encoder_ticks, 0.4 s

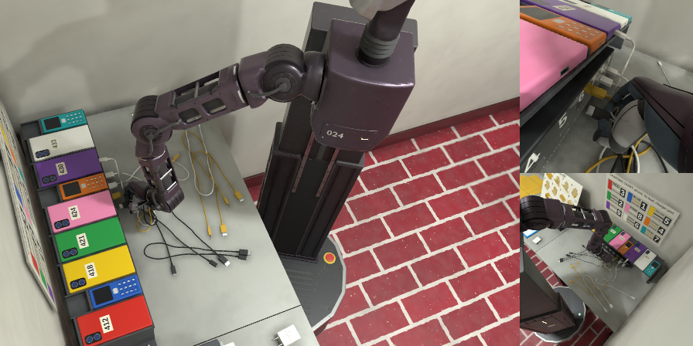R joints 20 62 -101 77 37 -61 -142, 129 -508 18, 22 -36 -90, -86 -51 -1, 6, tips 15 26 90, 15 50 92, 5 38 53, -9 36 47, -18 35 43. Torso joints 882. Base. Camera 860 -226 1450, -54 4 -84, -12 98 12
2280,2752,896,2925,2464,1356,431,6,15,26,90,15,50,92,5,38,53,-9,36,47,-18,35,43,882,0,0,2048

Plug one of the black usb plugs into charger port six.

2281,2748,898,2910,2473,1365,421,0,15,36,85,17,39,87,5,38,53,-9,36,47,-18,35,43,882,0,0,2048
